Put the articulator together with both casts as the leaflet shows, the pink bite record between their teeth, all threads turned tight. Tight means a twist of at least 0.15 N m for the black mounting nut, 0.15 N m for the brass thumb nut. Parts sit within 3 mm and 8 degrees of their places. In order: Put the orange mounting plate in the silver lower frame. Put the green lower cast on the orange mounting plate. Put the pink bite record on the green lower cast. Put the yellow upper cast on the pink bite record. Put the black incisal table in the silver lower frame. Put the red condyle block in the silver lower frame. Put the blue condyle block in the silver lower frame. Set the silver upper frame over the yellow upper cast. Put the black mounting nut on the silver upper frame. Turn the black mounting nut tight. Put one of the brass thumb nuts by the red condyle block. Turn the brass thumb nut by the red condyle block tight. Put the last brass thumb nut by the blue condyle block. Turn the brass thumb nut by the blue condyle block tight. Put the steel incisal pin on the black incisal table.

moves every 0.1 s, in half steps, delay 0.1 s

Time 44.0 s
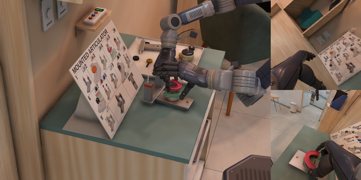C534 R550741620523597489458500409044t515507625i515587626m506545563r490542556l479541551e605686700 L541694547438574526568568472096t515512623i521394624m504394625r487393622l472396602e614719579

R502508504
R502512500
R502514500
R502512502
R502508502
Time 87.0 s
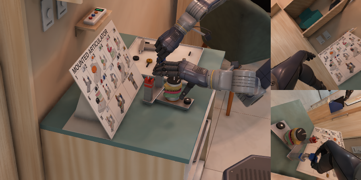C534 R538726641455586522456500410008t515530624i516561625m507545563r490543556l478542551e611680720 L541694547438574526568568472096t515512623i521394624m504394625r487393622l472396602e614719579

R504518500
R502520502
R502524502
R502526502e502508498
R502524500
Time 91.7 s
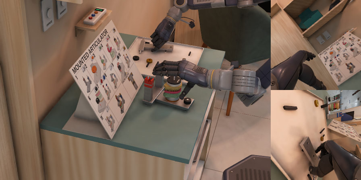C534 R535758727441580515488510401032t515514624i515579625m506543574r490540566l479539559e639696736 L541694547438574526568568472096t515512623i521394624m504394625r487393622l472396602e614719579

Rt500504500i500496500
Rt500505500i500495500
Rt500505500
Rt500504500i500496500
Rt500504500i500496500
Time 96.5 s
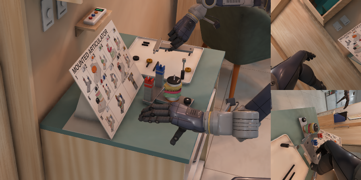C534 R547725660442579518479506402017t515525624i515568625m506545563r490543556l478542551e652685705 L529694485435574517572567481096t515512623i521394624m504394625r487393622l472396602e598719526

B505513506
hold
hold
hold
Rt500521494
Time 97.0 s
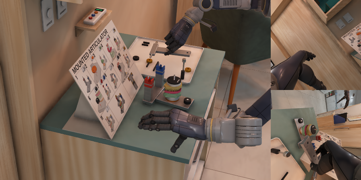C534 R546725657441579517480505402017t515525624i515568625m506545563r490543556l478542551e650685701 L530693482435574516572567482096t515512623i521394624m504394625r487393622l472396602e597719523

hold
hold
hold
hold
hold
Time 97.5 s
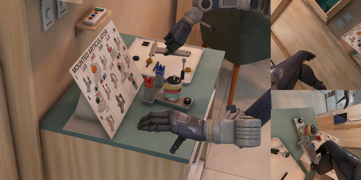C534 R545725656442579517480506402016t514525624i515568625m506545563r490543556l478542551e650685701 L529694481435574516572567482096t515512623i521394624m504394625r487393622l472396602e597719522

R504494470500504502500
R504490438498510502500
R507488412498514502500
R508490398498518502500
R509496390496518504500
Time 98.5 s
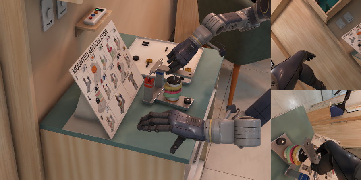C534 R547727621443578527458501409017t514525624i515568625m506545563r490543556l478542551e632704691 L529694481435574516572567482096t515512623i521394624m504394625r487393622l472396602e597719523

hold
hold
hold
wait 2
R502500502
hold
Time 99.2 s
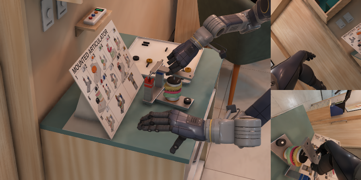C534 R547728621443578527458500409017t514525624i515568625m506545563r490543556l478542551e632704691 L529694481435574516572567482096t515512623i521394624m504394625r487393622l472396602e597719523

hold
hold
R504500500490498501500
R506500502480498505500
R506504502
R504510500494500502500
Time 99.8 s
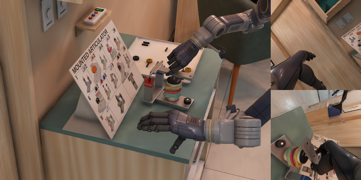C534 R547728621441579520459492409017t514525624i515568625m506545563r490543556l478542551e638705691 L529694481435574517572567482096t515512623i521394624m504394625r487393622l472396602e597719523

R502512498
R502512498
R502510500
R502510500
R504506500500502500500t503521494
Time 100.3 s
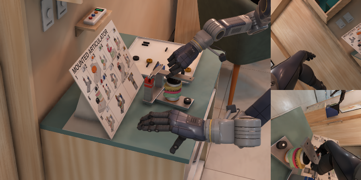C534 R547732621441579518459490409017t514525624i515568625m506545563r490543556l478542551e640706690 L529694481435574516572567482096t515512623i521394624m504394625r487393622l472396602e597719523

R504502502500504500500
R502500500502504500500
R502500500502502498500
R502502500506500496500
R502506498510500497500
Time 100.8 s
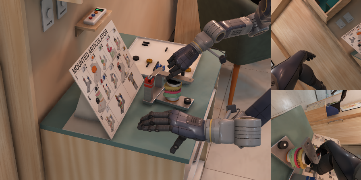C534 R548733621442579521457492410017t515525624i515568625m506545563r490543556l478542551e639707689 L529694481435574516572567482096t515512623i521394624m504394625r487393622l472396602e597719523

R502508498510500497500
R502508498506498498500
hold
hold
R502502500t502516496i503484496
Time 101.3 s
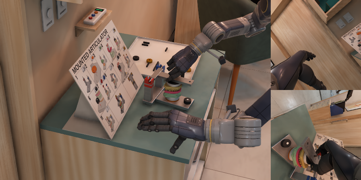C534 R548734621444579525457498410017t514525624i515568625m506545563r490543556l478542551e637707689 L529694481435574516572567482096t515512623i521394624m504394625r487393622l472396602e597719523

Rt501505499i501494499
Rt500499500i500501500
R502498500500500498500t500498500i500502500
R502484500t500497500i500503500
R502466500t500496500i500504500
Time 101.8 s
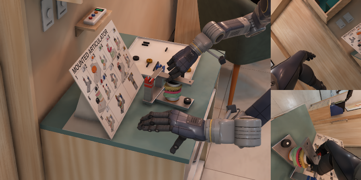C534 R548734621444579525457499410020t514523624i515571625m506545563r490543556l478542551e636707689 L529694481435574516572567482096t515512623i521394624m504394625r487393622l472396602e597719523

R502458500t501488500i500511500m500499505r500498504l501498503
R502462500t501488500i500512500m500500506r500499504l500499503
R502476498m500500506r500498507l500499504
Rm500500506l500499502
Rm500499505r500500504l501497504
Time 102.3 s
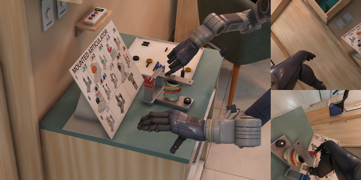C534 R548726621444579525458499409039t515510624i515583626m506545569r490541561l478541555e632705691 L529694481435574516572567482096t515512623i521394624m504394625r487393622l472396602e597719523

Rm500499504r500500502l501498503
Rr500500502l500500501
Rt500498501i500504501l500501500
Rt500491501i500511500l500501500
Rt500484500i500517499l500501501
Rt501482498i501517497r500500501l500500502
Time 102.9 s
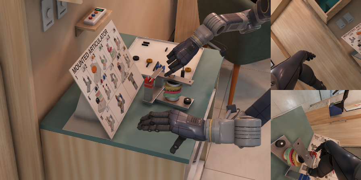C534 R548726621444579525457499410048t515504625i515591626m506543574r490541565l478539557e632705691 L529694481435574516572567482096t515512623i521394624m504394625r487393622l472396602e597719523

Ri501511498
hold
Rl501500501
Rt500499500
hold
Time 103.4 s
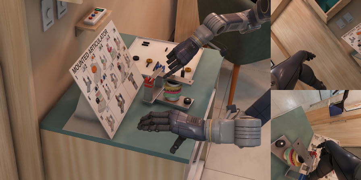C534 R548726621444579525457499410071t515488623i515606624m506543574r490541566l479539560e632705691 L529694481435574516572567482096t515512623i521394624m504394625r487393622l472396602e597719523

R500494506498500500500t500510501i500496501
R490480525492506498500t500516501i500489502
R479470551488512493500t500515498i500486501
R467476576483518489500t499511493i499486495
R458488596479522487500t500511486i499489490
R456500603479522487500t501510485i501488483
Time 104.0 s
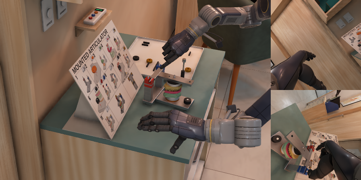C534 R542722634452585522448492415043t515507620i515587623m506543574r490541566l479539560e636698695 L529694481435574517572567482096t515512623i521394624m504394625r487393622l472396602e597719523

R456506603481524487500t501508490i502490487
R456514601481524487500t500505495i501497493
R456518601481524485500t500503498i500497498
R456522601483524485500t500503499i500497499
R456526599485526485500t500506498i501492498m500500498r500500498l500500498
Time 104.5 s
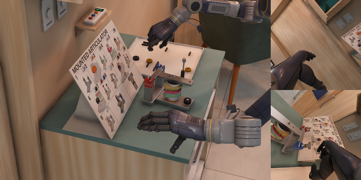C534 R530725662468594513429486431027t516518607i516577608m506543574r490541566l479539560e635696697 L529694481435574516572567482096t515512623i521394624m504394625r487393622l472396602e597719523

R458532598487526485500t500503499i500498499m501500500r500499500l500500499
R458536596487526485500t500499500i500501501m500500501l500499500e458486501
R460544594487526483500r500500501l500500501e452484499
R462552590489526483500i500502501l500500501e444486495
R465564582491526483500
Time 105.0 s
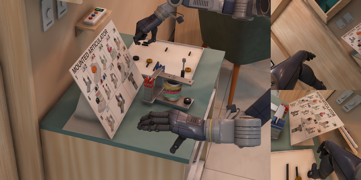C534 R519736688486599505413490452024t516519606i517574608m506543574r490540566l479539559e623693697 L529694481435574516572567482096t515512623i521394624m504394625r487393622l472396602e597719523

R470570570491526483500
R479570547493522486500
R491560523497518488500
R500534508
R502508502
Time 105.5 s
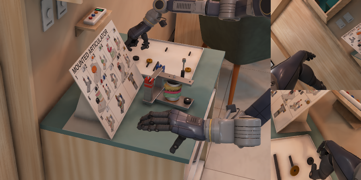C534 R513754702501600499404500470025t516519606i517575608m506543575r490540566l479539560e611693692 L529694481435574516572567482096t515512623i521394624m504394625r487393622l472396602e597719523

hold
hold
hold
hold
hold
R502496496
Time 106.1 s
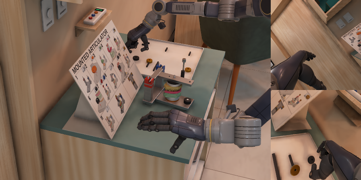C534 R513754702500600500404500471025t516519606i517575608m506543575r490540566l479539560e611693692 L529694481435574516572567482096t515512623i521394624m504394625r487393622l472396602e597719523

hold
hold
R500502498
R500518500
R500532500
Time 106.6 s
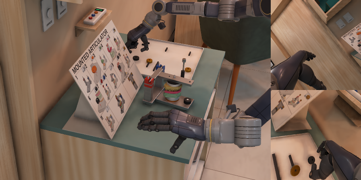C534 R513756702500600500404500470025t516519606i517575608m506543575r490540566l479539560e611694691 L529694481435574516572567482096t515512623i521394624m504394625r487393622l472396602e597719523

R502538500
R502534498
R502518500
R502504498
hold
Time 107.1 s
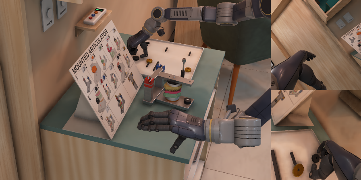C534 R513763702500600500404500470025t516519606i517575608m506543575r490540566l479539560e609696689 L529694481435574516572567482096t515512623i521394624m504394625r487393622l472396602e597719523

hold
Rt500504500i500495500
hold
Rt501504500i501495500
Ri501495500
Ri501495500
Rt500503500i500495500
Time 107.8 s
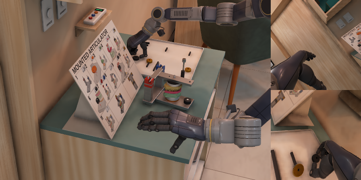C534 R513763702500600500404500470017t517523607i517568608m506543575r490540566l479539560e609696689 L529694481435574516572567482096t515512623i521394624m504394625r487393622l472396602e597719523

Rt500503500i500495500
Rt500500499i500499499
Rt500502499i501497498m500500499r500500499l500500499
Rt500504498i501495497m500500497r500500497l501500497
Rt500506498i501494497
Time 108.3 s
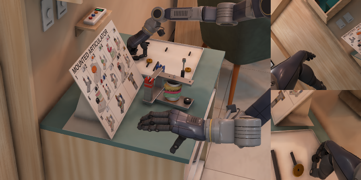C534 R513763702500600500404500470014t517525606i518565608m506543573r490540565l479539559e609696689 L529694481435574516572567482096t515512623i521394624m504394625r487393622l472396602e597719523

Rm500500497r500500497
Rt500505498i501492497m500500497r500500497l501500498
Rm500500497l501500498
Rm500500497r500500497l500500498
R502494498m500500497r500500497l500500498
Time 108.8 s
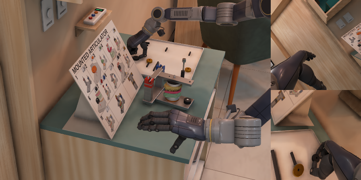C534 R513763702500600500404500470014t517526607i517566608m506543569r490540561l479539555e609696689 L529694481435574516572567482096t515512623i521394624m504394625r487393622l472396602e597719523

R502474498500496500500e499484510
R504448496500490500500m500500497r500501497l500501498
R509422483500478500500
R518408467500466500500m500500497l500501498
R525408447498460500500
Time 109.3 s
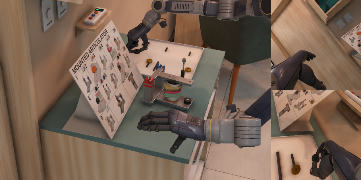C534 R515748698500600500410500456014t518526607i517566608m506544565r490541557l479540552e611691693 L529694481435574516572567482096t515512623i521394624m504394625r487393622l472396602e597719523

R532418430498460500500m500501498r499501499l500501499e515476519
R539432416500458500500e517480517
R544446410500458500500e513490511
R546456405498458500500m500501500r500502499e508498504
R546464403498460498500e504500500
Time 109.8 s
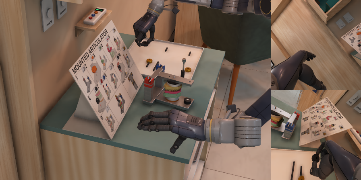C534 R525731676499600501434500425014t518526607i517566608m506545563r490542556l478541551e616687697 L529694481435574516572567482096t515512623i521394624m504394625r487393622l472396602e597719522

R546472399498460498500e498500498
R548478397498458500500e492500498
R548482397498458500500
R548486397498460500500
R548492397500460498500
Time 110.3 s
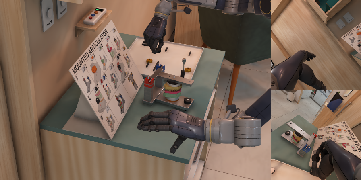C534 R537725649500600500466500406014t518526607i517566608m506545563r490543556l478541551e615689696 L529694481435574516572567482096t515512623i521394624m504394625r487393622l472396602e597719523

R548496399500458498500e471502486
R548502399498458500500e469502484
R548508403498460500500e467508480
R539516418500468500500e467510478
R530522442500474500500
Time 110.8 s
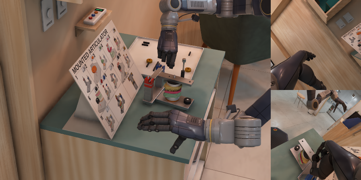C534 R549727623500600500502500400014t518526607i517566608m506545563r490543556l478541551e607690691 L529694481435574516572567482096t515512623i521394624m504394625r487393622l472396602e597719523

R516514469498486500500
R507504490
hold
R502498502500500500500
hold
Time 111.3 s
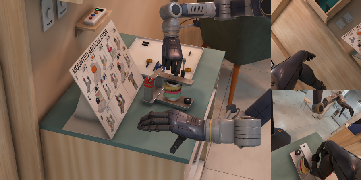C534 R551729619500600500509500400014t518526607i517566608m506545563r490543556l478541551e605691690 L529694481435574516572567482096t515512623i521394624m504394625r487393622l472396602e597719523

R502500500
R502504502
R504508504
R504508502
R504508500
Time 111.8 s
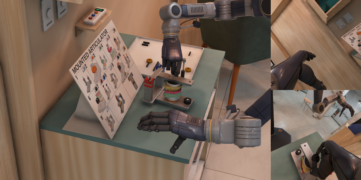C534 R551730620500600500509500400014t518526607i517566608m506545563r490543556l478541551e606692690 L529694481435574516572567482096t515512623i521394624m504394625r487393622l472396602e597719523

R502508500
R500506500
R500504498
R500502498
R500502498
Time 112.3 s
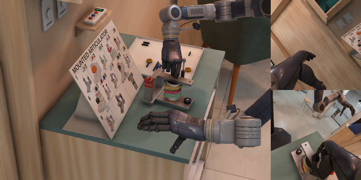C534 R551732619500600500509500400014t518526607i517566608m506545563r490543556l478541551e606693689 L529694481435574516572567482096t515512623i521394624m504394625r487393622l472396602e597719523

R502504498
R502506498
R502506500
R504506502
Rt498505498
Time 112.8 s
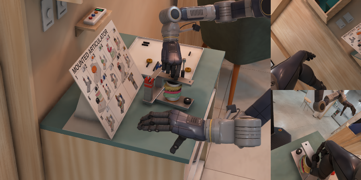C534 R551734619500600500509500400014t518526607i517566608m506545563r490543556l478541551e607694689 L529694481435574516572567482096t515512623i521394624m504394625r487393622l472396602e597719523

R502500500
hold
hold
hold
R502500500500540500500i502491496
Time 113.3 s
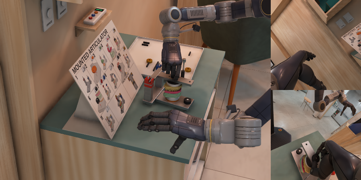C534 R551734619500600500509500400014t517526607i517566608m506545563r490543556l478541551e607694689 L529694481435574516572567482096t515512623i521394624m504394625r487393622l472396602e597719523

R502500502500582500500t500506497i502490496e563520520
R502500504500596500500
R502500502500598500500
R502500500500598500500
R504500500500598500500
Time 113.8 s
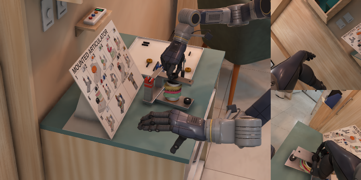C534 R551734620501600500431500427014t516526607i518566608m506545563r490543556l478541551e622701692 L529694481435574516572567482096t515512623i521394624m504394625r487393622l472396602e597719522

R504500500502598500500
R504500500502598500500
R504500500502598500500
R502500500502598500500
R502500500502598500500
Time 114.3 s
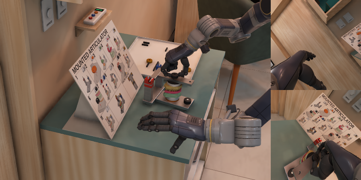C534 R551734620500600499400500510014t516526607i518566608m506545563r490543556l478541551e618714678 L529694481435574516572567482096t515512623i521394624m504394625r487393622l472396602e597719522

R504500500502592500500
R506500500502558500500
hold
hold
hold
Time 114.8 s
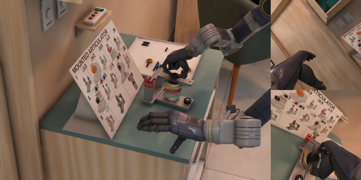C534 R551734620500600500414500551014t516526607i518566608m506545563r490543556l478541551e610718667 L529694481435574516572567482096t515512623i521394624m504394625r487393622l472396602e597719523

hold
hold
R502500500500498500500t500503498i500495498
R502500500500496500500t499500500i500499500
R502498500500492500500t500498500i500501500
R500496502500482500500t499497500i500503500e507490518
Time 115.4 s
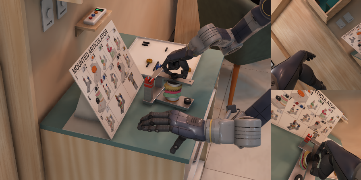C534 R551734620500600500413500549015t516526607i517567609m506545563r490543556l478541551e610718668 L529694481435574517572567482096t515512623i521394624m504394625r487393622l472396602e597719522

R500496502498450500500t500495501i500504500
R500498500498418500500t499494501i499506500m500499503r500499502l500499502e554476567
R502498502500404500500t500496499i499504499m500499506r500497503l501497503
R502498502500400500500t500500499r500499505l500498505
R500498500498398500500m500500506r500499503l500499503
